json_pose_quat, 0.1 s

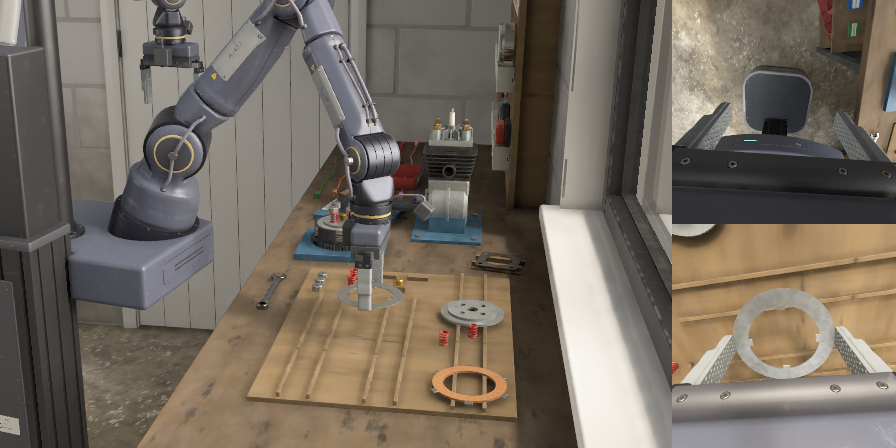R -20 -590 85, 0 -1 -100, -99 -14 0, 106. L 377 -20 291, 0 0 -100, 0 -100 0, 110. Base. Camera -1390 -1011 668, 90 31 -31, 33 -94 0
{"right": {"position": [-0.020, -0.590, 0.085], "rotation": [0.002, 0.754, -0.657, 0.002], "gripper": 0.106}, "left": {"position": [0.377, -0.020, 0.291], "rotation": [0.001, -1.000, 0.000, 0.001], "gripper": 0.110}, "base": [0.000, 0.000, 0.000]}

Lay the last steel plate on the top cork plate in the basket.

{"right": {"position": [0.032, -0.568, 0.091], "rotation": [0.001, 0.748, -0.664, -0.001], "gripper": 0.096}, "left": {"rotation": [0.000, -1.000, 0.000, 0.000]}}
